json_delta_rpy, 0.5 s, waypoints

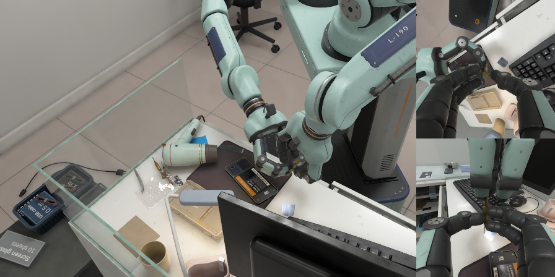R 310 516 118, -32 87 -36, 94 34 0, 0, tips 0 -12 158, 15 10 160, -15 10 160. L 310 537 174, 13 -34 -93, -32 88 -36, 19, tips 0 21 177, 15 -20 178, -15 -19 178. Camera 476 1134 886, 3 -71 -71, -99 7 -11

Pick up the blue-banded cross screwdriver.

{"right": {"position": {"x": 0.2, "y": 0.4, "z": -0.4}, "rotation": {"roll": 0.0, "pitch": 0.1, "yaw": 0.0}, "thumb": {"thumb_x": 0.0, "thumb_y": 4.4, "thumb_z": -2.6}, "index": {"index_x": 0.0, "index_y": -3.2, "index_z": -1.6}, "middle": {"middle_x": 0.0, "middle_y": -3.3, "middle_z": -1.6}}, "left": {"position": {"x": 1.8, "y": -1.4, "z": -7.6}, "grip": 0.05, "thumb": {"thumb_x": 0.0, "thumb_y": -7.5, "thumb_z": 0.0}, "index": {"index_x": 0.0, "index_y": 4.0, "index_z": 0.0}, "middle": {"middle_x": 0.0, "middle_y": 6.0, "middle_z": 0.0}}}
